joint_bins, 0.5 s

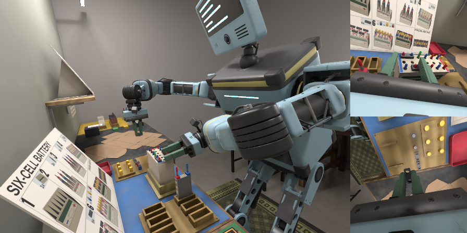R joints 131 59 -101 101 -82 90 -48, 504 -335 158, 0 1 -100, 100 0 0, 13. L joints 114 7 -113 123 2 -99 112, 474 -54 144, 94 -24 -23, -24 -97 3, 50. Torso joints 408. Base. Camera 674 485 408, -41 -88 -22, -89 44 -10

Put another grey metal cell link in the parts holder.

94 137 113 120 104 88 113 0 128 128 128 128 128 128 128 115 128 128 128 128
